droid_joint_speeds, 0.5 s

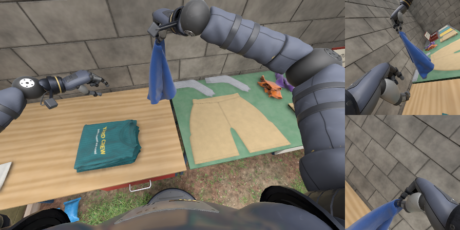R joints 89 29 -76 98 41 -56 53, 655 2 1352, 45 22 -86, 77 39 50, 0, tips 15 38 125, 17 51 125, 6 45 63, -10 43 56, -22 42 51. L joints 43 66 -46 94 123 -39 -57, 577 266 1182, 30 -40 -86, -52 69 -50, 22, tips 15 -21 125, 15 -73 126, 6 -44 74, -10 -40 66, -21 -39 59. Torso joints 896. Base. Head -5 55. Camera 121 -6 1597, 57 -5 -82, -9 -100 0

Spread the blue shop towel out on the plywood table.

[0.01, 0.00, 0.01, 0.01, 0.01, -0.01, 0.00, 1.00, 0.000, 0.000, 0.000, 0.000, 0.000, 0.000, 0.000, 0.000, 0.000, 0.000, 0.000, 0.000, 0.000, 0.000, 0.000, 0.01, 0.01, 0.00, 0.01, 0.00, 0.00, 0.02, 0.77, 0.000, 0.000, 0.000, 0.000, 0.000, 0.000, 0.000, 0.000, 0.000, 0.000, 0.000, 0.000, 0.000, 0.000, 0.000, -0.005, 0.000, 0.000, 0.000, 0.00, 0.00]
